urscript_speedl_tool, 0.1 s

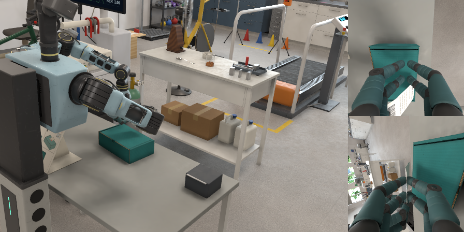R -173 782 1677, 53 65 55, -45 76 -46, 0, tips 18 -5 130, 19 6 130, -19 7 131, -19 -4 131. L -208 812 1778, 0 100 0, 70 0 71, 3, tips 19 10 131, 19 -10 131, -19 -10 131, -19 9 131. Base. Camera 968, 3 41 91, 100 -7 0

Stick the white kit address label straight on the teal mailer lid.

speedl(in_tool([-0.003, 0.043, 0.015, 0.00, 0.00, 0.00]), a=5) # right
rq_move(255) # right
set_thumb([0.000, 0.000, 0.000]) # right
set_index([0.000, 0.000, 0.000]) # right
set_middle([0.000, 0.000, 0.000]) # right
set_ring([0.000, 0.000, 0.000]) # right
speedl(in_tool([0.000, 0.000, 0.000, 0.00, 0.00, 0.00]), a=5) # left
rq_move(247) # left
set_thumb([0.000, 0.000, 0.000]) # left
set_index([0.000, 0.000, 0.000]) # left
set_middle([0.000, 0.000, 0.000]) # left
set_ring([0.000, 0.000, 0.000]) # left
set_base([0.000, 0.000, 0.00])
